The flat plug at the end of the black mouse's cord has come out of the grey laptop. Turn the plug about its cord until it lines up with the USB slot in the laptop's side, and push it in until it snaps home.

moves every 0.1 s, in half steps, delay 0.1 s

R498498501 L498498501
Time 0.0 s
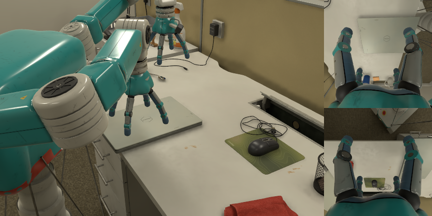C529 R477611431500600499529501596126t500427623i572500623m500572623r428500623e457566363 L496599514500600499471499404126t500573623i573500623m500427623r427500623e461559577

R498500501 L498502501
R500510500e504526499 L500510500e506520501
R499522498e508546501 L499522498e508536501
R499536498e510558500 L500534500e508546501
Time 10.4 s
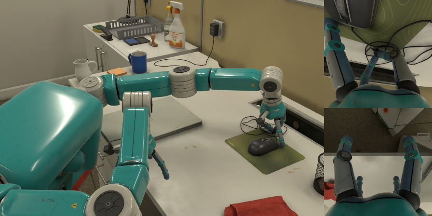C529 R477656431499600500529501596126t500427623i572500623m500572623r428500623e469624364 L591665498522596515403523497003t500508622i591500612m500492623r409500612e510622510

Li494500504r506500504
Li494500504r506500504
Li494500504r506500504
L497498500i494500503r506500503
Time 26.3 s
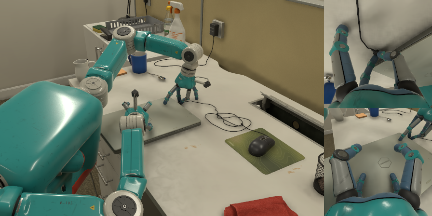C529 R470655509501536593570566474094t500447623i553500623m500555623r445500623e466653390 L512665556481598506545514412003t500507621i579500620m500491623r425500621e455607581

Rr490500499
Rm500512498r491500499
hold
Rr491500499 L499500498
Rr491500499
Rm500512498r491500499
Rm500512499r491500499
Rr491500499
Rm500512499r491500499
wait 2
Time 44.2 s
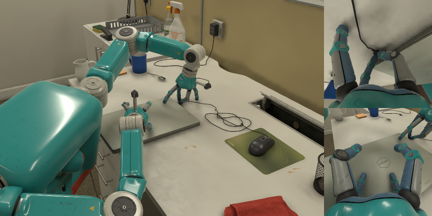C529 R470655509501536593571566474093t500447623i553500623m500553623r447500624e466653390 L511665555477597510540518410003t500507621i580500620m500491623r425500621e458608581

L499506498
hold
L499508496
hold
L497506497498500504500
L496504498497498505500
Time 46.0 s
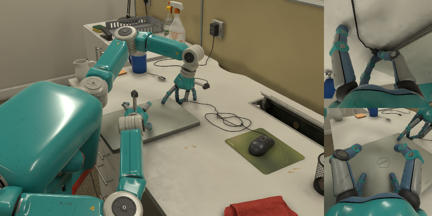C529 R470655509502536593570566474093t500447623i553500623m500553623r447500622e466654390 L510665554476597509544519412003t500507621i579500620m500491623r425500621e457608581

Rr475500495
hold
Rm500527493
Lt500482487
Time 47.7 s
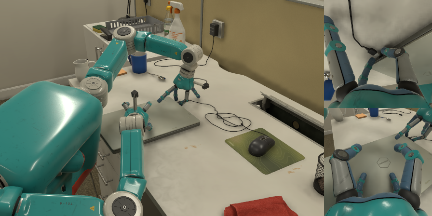C529 R470655509501536593570566474093t500447623i553500623m500553623r447500623e466653390 L510665555481598506546515412023t500518623i596500608m500482623r404500609e454607582

L505506509491498476500
L504506507491498476500e458500509
L502506506493498480500
L503504503495500488500
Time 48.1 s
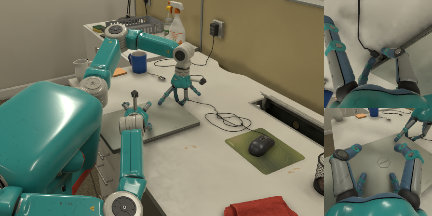C529 R470655509501536593571566474093t500447623i553500623m500553623r447500623e466654390 L511666556498600500548501412023t500518623i596500608m500482623r404500609e446606583

hold
Lr501500501
Rr477500494
hold
hold
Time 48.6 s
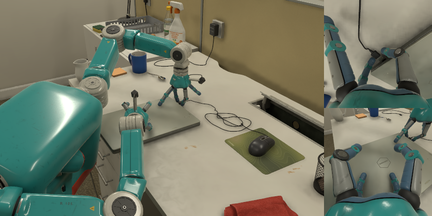C529 R470655509501536593571566474093t500447623i553500623m500553623r447500623e466654390 L511666556499600499548500412023t500518623i596500608m500482623r404500608e445606583

Rm500526493 L501502502
L501504502r501500502
hold
Lr501500501
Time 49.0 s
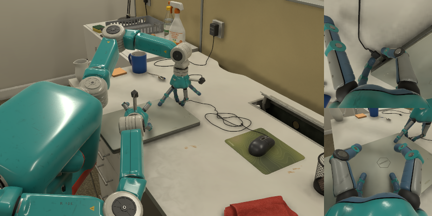C529 R470655509501536593571566474093t500447623i553500623m500553623r447500623e466654390 L511667556499600499548500412023t500518623i596500608m500482623r403500608e445606583

Lr500500499
Lr501500501
L501502504498500501500
L501500507497500505500r499500500
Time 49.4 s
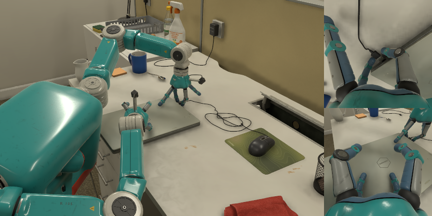C529 R470655509501536593571566474093t500447623i553500623m500553623r447500623e466654390 L511667556498600499548500412023t500518623i596500608m500482623r404500609e445606583

Rr477500495 L505500509495500509500r501500500
L508500509495502512500
L506500508495502509500r499500499
L504500505497500505500
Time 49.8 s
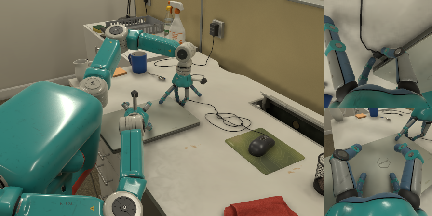C529 R470655509501536593570566474093t500447623i553500623m500553623r447500623e466654390 L512667558491599495547500412023t500518623i596500608m500482623r405500609e448607583

Lr499500500
hold
hold
Lt500495500m500506500
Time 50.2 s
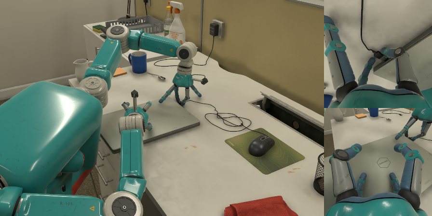C529 R470655509501536593570566474093t500447623i553500623m500553623r447500623e466654390 L512667558490599495548500412023t500518623i596500608m500482623r403500608e449607583

hold
Lt500495500m500506500
Lt500495500m500506499
Lt500498500m500503499
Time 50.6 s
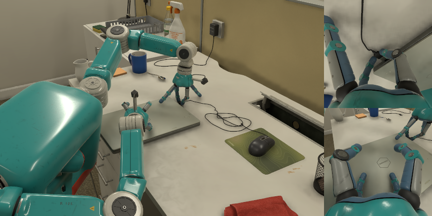C529 R470655509501536593571566474093t500447623i553500623m500553623r447500623e466654390 L512667558490599495548500412013t500513624i596500608m500487624r404500609e449607583

Lt500489494i499500501m500518490r501500501
Rr478500495 Lt500479485i496500503m500531476r503500503
Rm500525494 Lt500472477i494500505m500538464r506500505
Lr507500505
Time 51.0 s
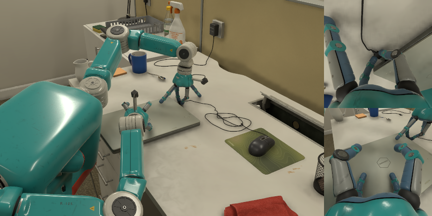C529 R470655509501536593571566474093t500447623i553500623m500553623r447500623e466654390 L512666558490599495548500412004t500508621i593500611m500492621r406500611e449607583

Lt500477482i495500504m500534469r506500504
Li495500504m500534468r505500504
Lt500477481i494500504r506500504
Li494500504
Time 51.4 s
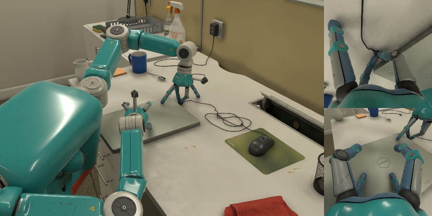C529 R470655509501536593571566474093t500447623i553500623m500553623r447500623e466654390 L512666558490599495548500412004t500508621i587500616m500492621r413500616e449607583

hold
L501504502i496500502r504500503
L501502502i496500502r505500503
L503500500i496500502r504500502
L503498497i495500503r501500500
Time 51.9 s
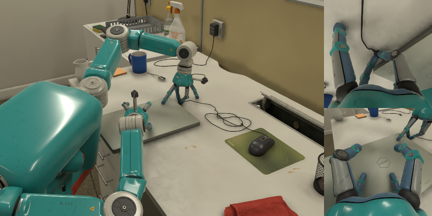C529 R470655509501536593570566474093t500447623i553500623m500553623r447500623e466654390 L512666558490599495548500412003t500508621i583500618m500492621r417500619e449607583

L503498497r502500501
Li496500502r504500502
hold
hold
L502500499500504503500
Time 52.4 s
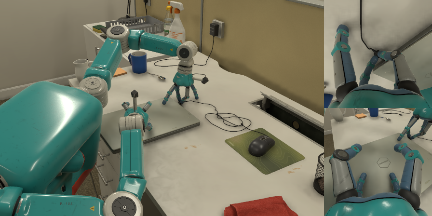C529 R470655509501536593571566474093t500447623i553500623m500553623r447500623e466654390 L512666557490599495548500412003t500508621i579500621m500492621r419500620e449607583

L502498499500506503500i498500501r504500502
L502498499500506503500
L500498500500506503500
L502500499500504503500
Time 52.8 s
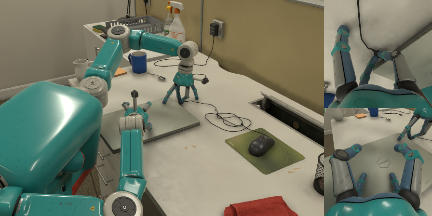C529 R470655509501536593571566474093t500447623i553500623m500553623r447500623e466654390 L512665556488599495544501410003t500508621i578500621m500492621r423500621e450607583

Rr479500496
L501500502
hold
hold
Rm500524494 L498500501500502500500
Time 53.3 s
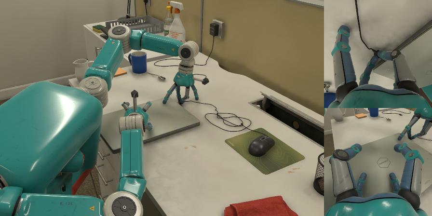C529 R470655509501536593571566474093t500447623i553500623m500553623r447500623e466654390 L512665556487599495543501410003t500508621i578500621m500492621r423500622e451607582

L494500499
hold
L497502500
hold
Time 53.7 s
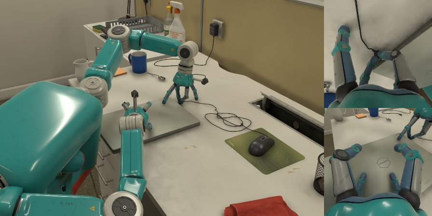C529 R470655509501536593570566474093t500447623i553500623m500553623r447500623e466654390 L512665556488599496542501409003t500508621i577500621m500492621r423500622e450607583

L497504497
hold
L497504497
L499502498
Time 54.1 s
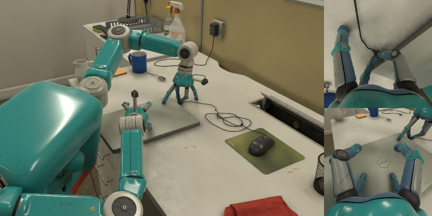C529 R470655509501536593570566474093t500447623i553500623m500553623r447500623e466654390 L511665556488599496542502409003t500508621i578500621m500491622r423500622e450607583

L497500500498498501500
L494500499
L494500499498496501500
hold
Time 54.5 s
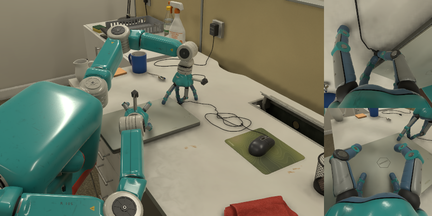C529 R470655509501536593570566474093t500447623i553500623m500553623r447500623e466654390 L511665556488599495544501410003t500508621i578500621m500491622r423500622e450607583

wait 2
Rr480500496 L496500498
L493498498
L491498495
L489498496
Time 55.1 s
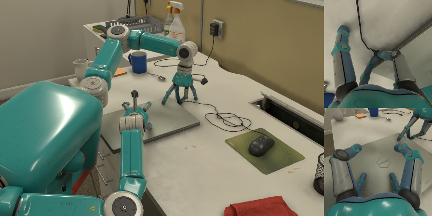C529 R470655509501536593570566474092t500447623i553500623m500553623r447500623e466654390 L511665556488599495544501410003t500508621i578500621m500491622r423500622e449607583

L492500496
hold
hold
L491500495
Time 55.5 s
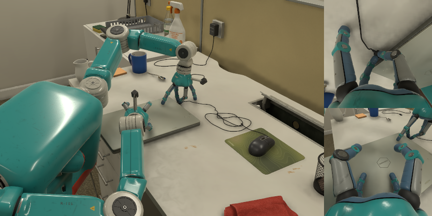C529 R470655509501536593570566474092t500447623i553500623m500553623r447500623e466653390 L510665555488599495544501410003t500508621i577500621m500491622r423500622e449606583

L488500495
L486500493
L485500492
L491502495
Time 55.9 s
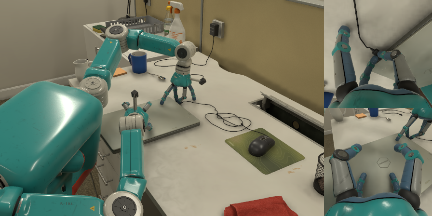C529 R470655509501536593570566474093t500447623i553500623m500553623r447500623e466653390 L509665555488599495544501410003t500508620i577500621m500491622r423500622e448606583

hold
L497502500
Rr481500496
hold
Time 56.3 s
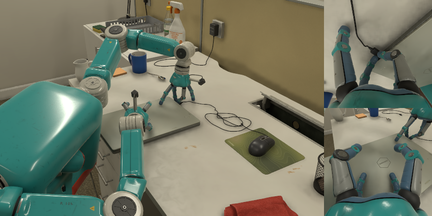C529 R470655509501536593570566474093t500447623i553500623m500553623r447500623e466654390 L508665554487599495544501410003t500508620i577500621m500491622r423500622e448606583

hold
Lt500480484i501500499m500533470r499500499
Lt500488493i509500495m500521485r491500495
L503502503t500500501i515500491m500504498r485500491
L511500507498498501500t500505503i515500490m500497501r485500490
L519500513500496500500t500505503i510500493m500496501r489500492
L526500515500496500500t500505502i507500494m500495502r492500494
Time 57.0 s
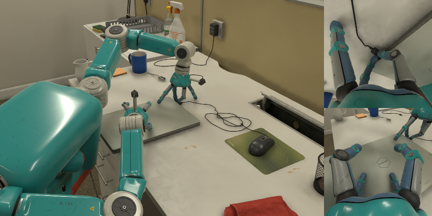C529 R470655509501536593571566474093t500447623i553500623m500553623r447500623e466654390 L509665555487599495545501411004t500509621i589500614m500491622r411500615e448606583

L521502513500496500500t500502501m500497501
L516504510m500499500
L508502506500498500500i502500498
Lt500499500i503500497
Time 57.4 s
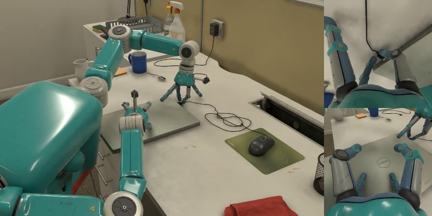C529 R470655509501536593571566474093t500447623i553500623m500553623r447500623e466654390 L513665557487599494547501412012t500513623i594500611m500487623r404500609e451607582

L501500502
Rm500523494
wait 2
L503502500t500494500i502500498m500504501
L504502499
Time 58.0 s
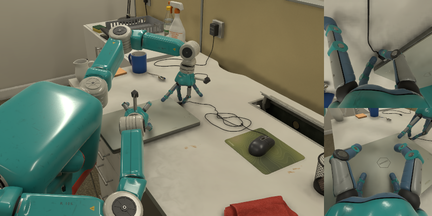C529 R470655509501536593571566474093t500447623i553500623m500553623r447500623e466653390 L514665557487599494548501412010t500511624i594500610m500488623r405500609e452607582

Lt500494500m500505500
Rm500523495 Lt500495499m500507499
Lm500506499
Lt500496498m500506497r499500499
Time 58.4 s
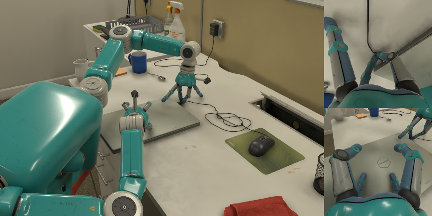C529 R470655509501536593571566474093t500447623i553500623m500553623r447500623e466653390 L514666557487599494548501412000t500504623i594500611m500494624r405500609e452607582

L497500500t500494497i501500499m500508495r501500500
L496500498t500494497m500508495r501500501
L495500497t500493497i499500500m500509495r501500501
L496500498t500493496m500511494
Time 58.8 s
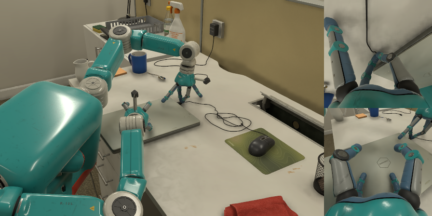C529 R470655509501536593571566474093t500447623i553500623m500553623r447500623e466653390 L513666557488599494548501412000t500503623i592500612m500495623r407500611e451607582

L494500499498500501500t500492495m500512493r501500501
Lt500491494i501500499m500514492
Lt500490494m500515491
L496502498t500489493i502500499m500516490r502500501
Rm500523496r482500496 Lt500488493m500517489r502500501
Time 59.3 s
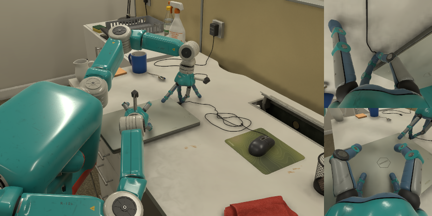C529 R470655509501536593570566474093t500447623i553500623m500553623r447500623e466653390 L513665557488599494548501412000t500503623i589500615m500495623r408500612e451607582

Lt500487492m500518488r501500501
Lt500486491i500500499m500519487r504500503
L492502496t500486490i499500501m500521485r505500503
L489502493t500485489i497500502m500522484r503500502
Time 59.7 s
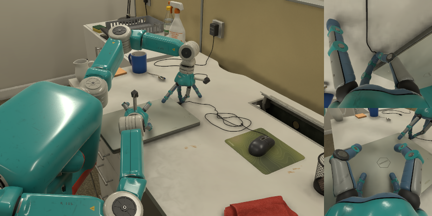C529 R470655509502536593571566474093t500447623i553500623m500553623r447500623e466654390 L513665557488599494548501412000t500503623i590500614m500495623r411500614e451607582

Rm500523495 L485502492t500486491i495500503m500520486r502500501
L482502491t500491494i498500501m500514491r502500501
Lt500495497i499500501m500508495r501500500
R506532501 Li502500499r498500499
